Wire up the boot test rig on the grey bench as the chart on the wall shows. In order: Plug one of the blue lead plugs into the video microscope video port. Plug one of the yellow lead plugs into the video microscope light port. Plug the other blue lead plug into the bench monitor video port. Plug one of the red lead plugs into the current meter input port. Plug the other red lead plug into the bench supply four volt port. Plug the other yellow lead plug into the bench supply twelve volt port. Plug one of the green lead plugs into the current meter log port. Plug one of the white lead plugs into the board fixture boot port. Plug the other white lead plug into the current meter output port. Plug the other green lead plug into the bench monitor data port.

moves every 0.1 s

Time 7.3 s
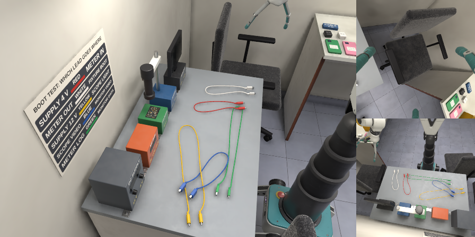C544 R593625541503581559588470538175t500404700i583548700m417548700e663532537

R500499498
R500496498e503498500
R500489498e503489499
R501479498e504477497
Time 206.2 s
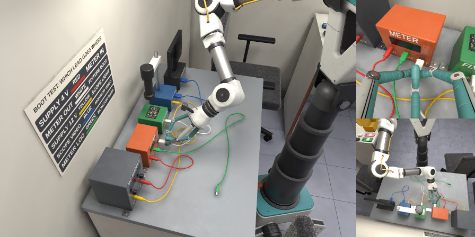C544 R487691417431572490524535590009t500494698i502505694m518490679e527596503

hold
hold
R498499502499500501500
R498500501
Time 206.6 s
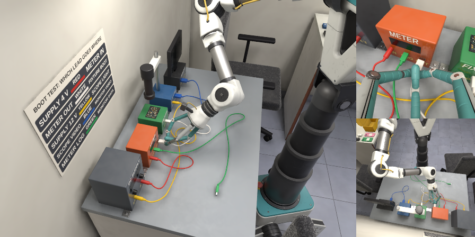C544 R487691417431572489524536590009t500493698i502504694m518490679e527596504

hold
hold
hold
R496499502
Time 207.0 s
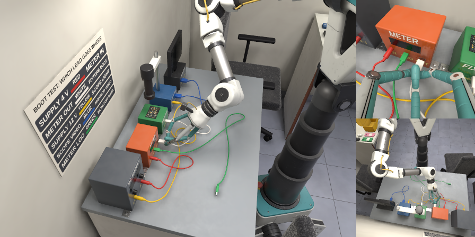C544 R487691417431572489523536590008t500494698i501504693m518490679e528596504

R495499503
R493500504
R492500505
R492500505
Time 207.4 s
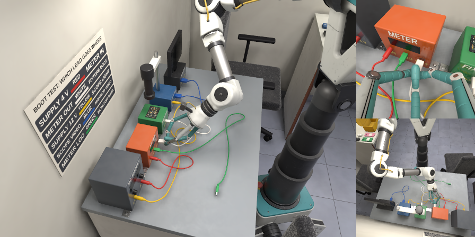C544 R486691417432572488523536590008t500494698i500504693m518490679e528596505

R491500506
R490499506
hold
R491499504i497491498
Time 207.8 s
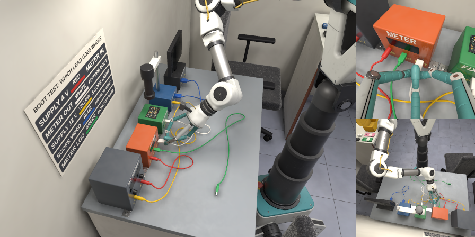C544 R486691418432572488523536590008t500494698i499504693m518490679e528596505

R491499504
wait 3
R490499504
R490498505
R489498505500502501500
hold
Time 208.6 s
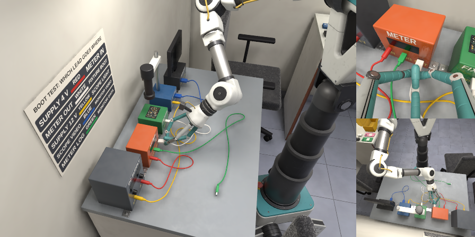C544 R486692418432572488523537590007t500495697i499504693m518490679e528596506

hold
R489498505500502502500
R488498505
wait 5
R487498506500502502500
hold
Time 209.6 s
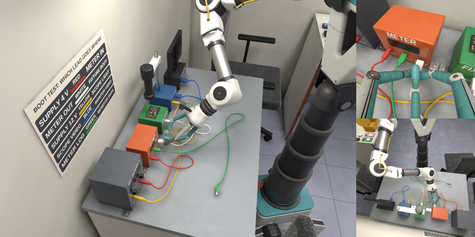C544 R486691418432572487523538590007t500495697i499504693m518490679e528596506

R486498506499502502500
hold
Rt500504499
hold
hold
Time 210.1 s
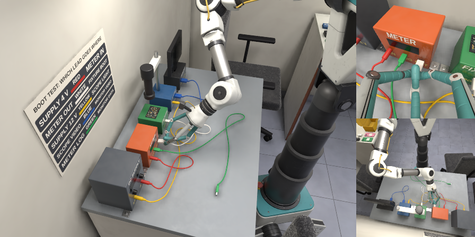C544 R485692417432572486523539589007t500495697i498504693m518490679e529596507

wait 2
R486498506500502502500
R485497506
hold
R485497507500502502500
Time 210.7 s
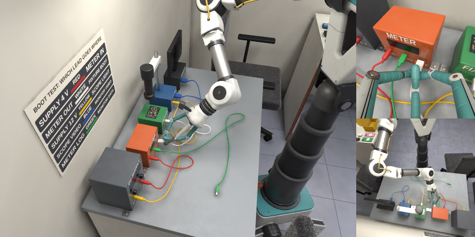C544 R485691418432572486523539589007t500495697i498504693m518490679e529596507

R484497507
R486497507499502502500
hold
hold
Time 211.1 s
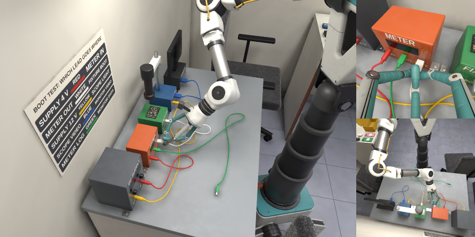C544 R485692418432571485523540589008t500494697i498504693m518490679e529596508

hold
hold
Rt500503500
Rt500503499
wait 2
R492495504
R497496501
R501496499
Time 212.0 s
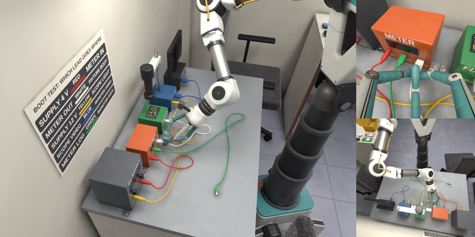C544 R485692418431571485523540589008t500494697i498503693m518490679e529597508

R504497498
R504497498
hold
hold
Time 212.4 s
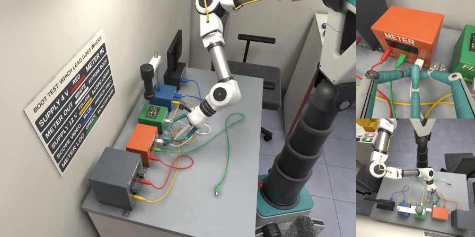C544 R485692418430571486524541588008t500493698i499503694m518490679e529598507

Rt500504499i497492497
hold
Rt500503499
hold
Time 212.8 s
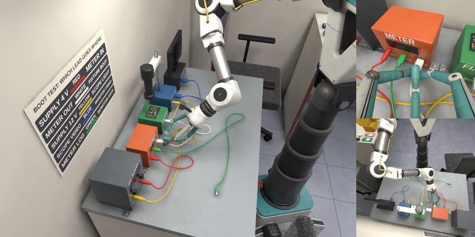C544 R485692418430570486524541588008t500493698i499503694m518490679e529598506

hold
Rt500494499i510506503
Rt500495498
Rt500495498i511506503
Rt500491501i512504503
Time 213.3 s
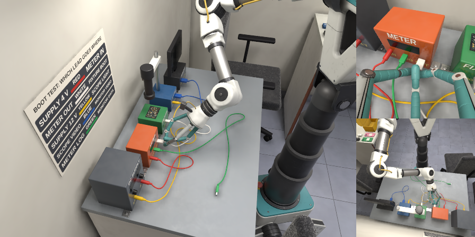C544 R486691417430570486523541588016t500488696i505508696m518490679e529598506

Rt500493502i513503503
Rt500496502i514501503
Ri516500503
Ri517499503
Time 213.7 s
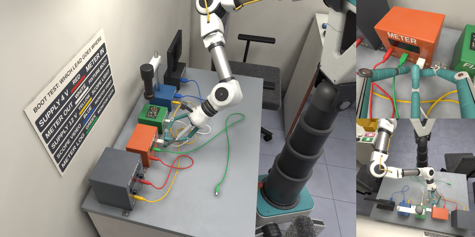C544 R486692417430570486524541588023t500481698i509511696m518490679e529598506

Ri518498503
Ri519499504
hold
Ri519500504
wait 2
R501489500499498501500t500496501i509501504m462522521
